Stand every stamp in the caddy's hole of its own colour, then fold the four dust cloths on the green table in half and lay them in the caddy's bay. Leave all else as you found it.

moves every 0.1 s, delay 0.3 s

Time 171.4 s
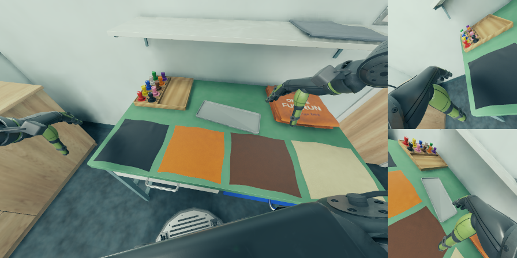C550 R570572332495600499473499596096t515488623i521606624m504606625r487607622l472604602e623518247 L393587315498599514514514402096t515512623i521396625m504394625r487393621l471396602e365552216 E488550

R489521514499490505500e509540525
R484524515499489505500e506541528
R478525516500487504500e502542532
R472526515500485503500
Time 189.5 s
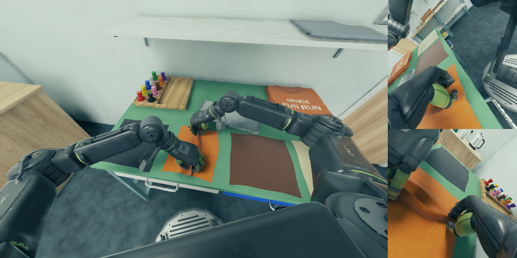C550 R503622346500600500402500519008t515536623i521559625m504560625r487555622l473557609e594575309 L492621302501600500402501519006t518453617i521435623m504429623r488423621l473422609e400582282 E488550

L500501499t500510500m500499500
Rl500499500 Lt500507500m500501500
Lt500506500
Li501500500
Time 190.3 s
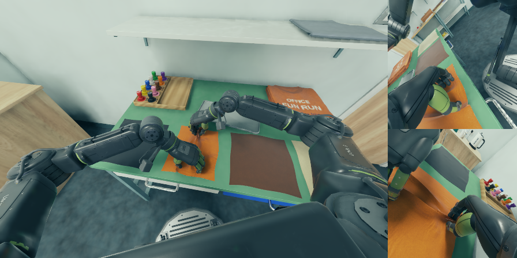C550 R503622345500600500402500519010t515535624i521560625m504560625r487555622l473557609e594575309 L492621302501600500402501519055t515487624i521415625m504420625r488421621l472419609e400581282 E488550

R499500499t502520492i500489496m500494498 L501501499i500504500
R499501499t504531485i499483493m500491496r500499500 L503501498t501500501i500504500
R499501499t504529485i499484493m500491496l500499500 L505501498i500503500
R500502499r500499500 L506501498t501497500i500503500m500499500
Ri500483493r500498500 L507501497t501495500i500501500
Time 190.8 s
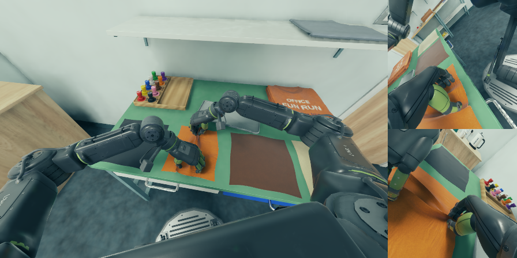C550 R503622345500600500402500519000t516541622i520557624m504557624r487555622l473556609e594575309 L493621302500600500402500519053t515490625i521420625m504422625r488421621l472419609e401581282 E488550

R500501500t504529484i500482492m501491496l500499500 L508501497t501494500
Rm501490496r500498500l500498500 L509501497t501493499i500498500
Rt505529484i502481492 L508501498t501493499
L507501498t501493499i500497500
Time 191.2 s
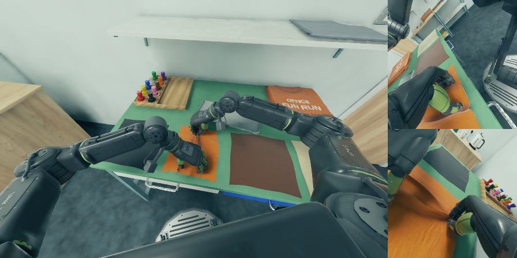C550 R503622345500600500402500519000t515542622i518557624m503556624r487553622l473555609e594575309 L496621302500600500402500519052t515490625i521424625m504422625r488421621l472419609e403582284 E488550

Rt505530484 L505500498
Rr500499500 L504500497i500496500m500499500
Ri494482493 Lt500498500
Rm501493497r500499500l500499500 Lt499499500
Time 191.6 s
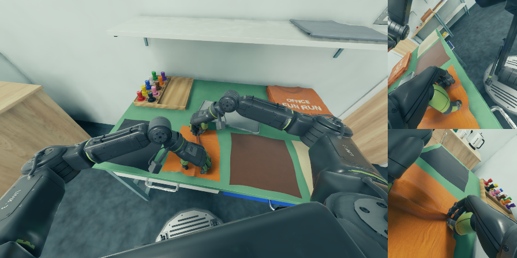C550 R503622346500600501402500519000t520542622i526556625m503555625r487552622l473554609e594575309 L499621301500600500402500519047t516484624i521423625m504422625r488421621l472419609e405582285 E488550

L500501499m500499500
Rt502528484i492482492r500499500l500499500
Rl500499500 Lt500500501i500499501
Ri494481491m501492496r500499500
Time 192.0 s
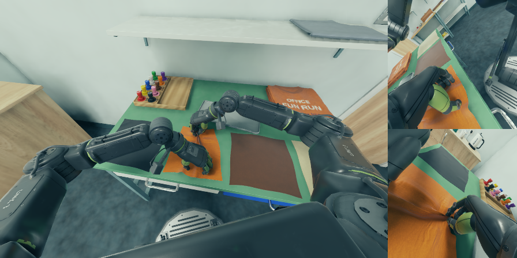C550 R503622346500600501402500519000t518545622i528555625m504552624r487551622l472553609e594575309 L499621301501600500402501519048t515483624i521420625m504421625r488421621l472419609e406582285 E488550

Ri499479491
Li500499500
Rm501492497 Lt500501500
Ri502477490
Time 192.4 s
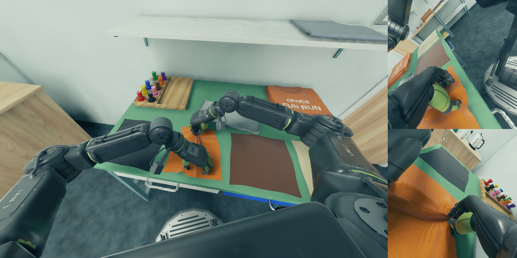C550 R503622346500600500402500519000t517546621i521558626m503552624r487550622l472552609e594575309 L499621301501600500402501519048t515484625i521421626m504421625r488421621l472419609e406582285 E488550

hold
Rr500499500l500499500 Lt499501500i500499500
Rt502528484
L500498499t499502500
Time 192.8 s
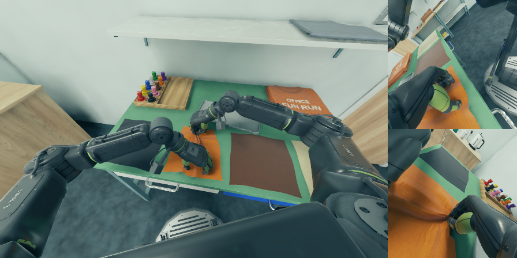C550 R503622346500600501402500519000t518546621i519559626m503550624r487550622l472552609e594575309 L499621301500600500402500519048t515484625i521421626m504421625r488421621l472419609e406582286 E488550

L499496499
L498493500
L497492500500499500500i500501500
L495493501500498500500t501500500
L492496501500497500500
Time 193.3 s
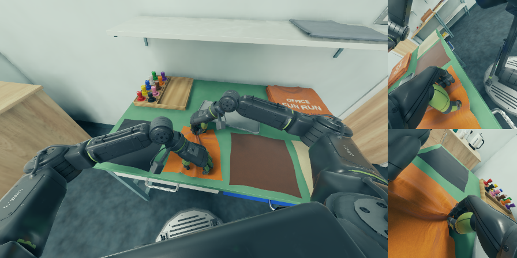C550 R503622346500600500402500519000t518546622i520559626m503550624r487549622l472551609e594575309 L499620301500600500402500519050t515485625i521420626m504421625r488421621l472419609e406582286 E488550

L491498501500497500500
L494502500500498500500
L498504499
hold
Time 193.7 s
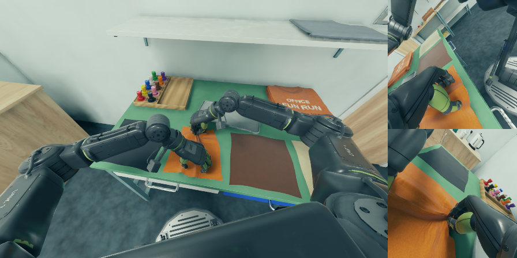C550 R503622346500600501402500519000t518546622i520559626m503550624r487549622l472551609e594575309 L497618301500600500401500516050t515486625i521421626m504421625r488421621l472419609e403581284 E488550

hold
hold
hold
L499500500
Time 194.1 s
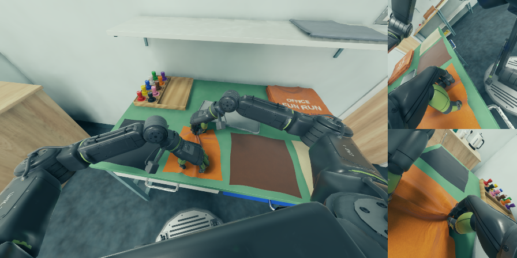C550 R503622346500600501402500519000t518546622i520559626m503550624r487549622l472551609e594575309 L496619301500600500401500514050t515486625i521421626m504421625r488421621l472419609e403581284 E488550

L499501500
L499503499
L500503499
L500503499
L500502499
L499503499
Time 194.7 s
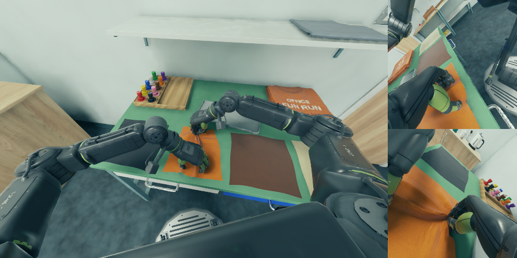C550 R503622346500600501402500519000t518546622i520559626m503550624r487549622l472551609e594575309 L496620301500600500401500514050t515486625i521421626m504421625r488421621l472419609e403582284 E488550

Lt500499500
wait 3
Lt499498499
hold
hold
Lt500499500
hold
Lt500495501i500505500m500505500r500505500l500506500
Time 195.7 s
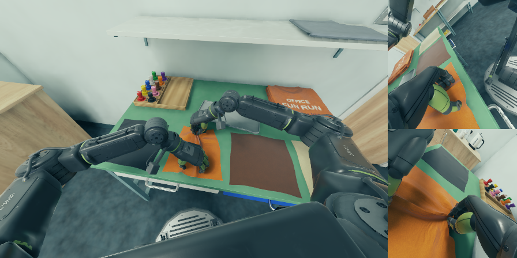C550 R503622346500600501402500519000t518546622i520559626m503550624r487549622l472551609e594575309 L496621302501600500401501514049t515485624i521421625m504421625r488421621l472419609e403582283 E488550

hold
Li500505500m500505500r500505500l500506500
Lt500495500i500506500m500505500r500505500l501506500
Lt500494499m500505500r500505500l501506500
Li500506499m500505500r500505500l500505500
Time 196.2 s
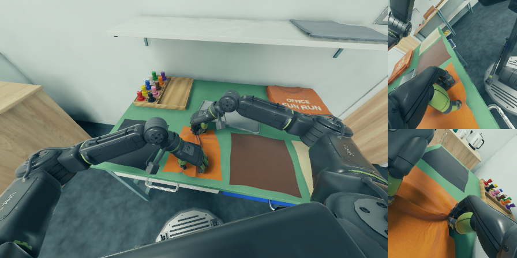C550 R503622346500600501402500519000t518546622i520559626m503550624r487549622l472551609e594575309 L496621302500600500401500514044t515484625i521424626m504426625r488426621l472425609e403582284 E488550

Lt500494499i500507499m500505500r500505500l500505500
Lt500495500i500502500m500505500r500505500l500505500
Lm500505500r500505500l500505500
Lt500495500m500505500r500505500l500505500
